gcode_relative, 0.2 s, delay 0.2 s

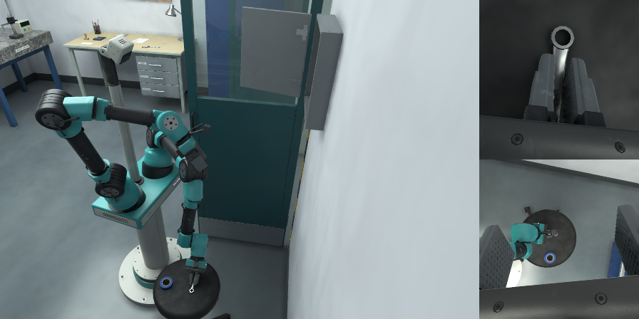R 502 -214 1255, 62 4 -79, 44 -85 30, 94. L 469 -306 583, 13 -69 -71, -98 -19 0, 12. Camera 951 -1061 1956, -27 76 -59, 94 35 2

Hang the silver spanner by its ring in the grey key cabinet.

T2 G91 G1 X2.7 Y4.4 Z25.6 A0.0 B0.0 C0.0 S0.0
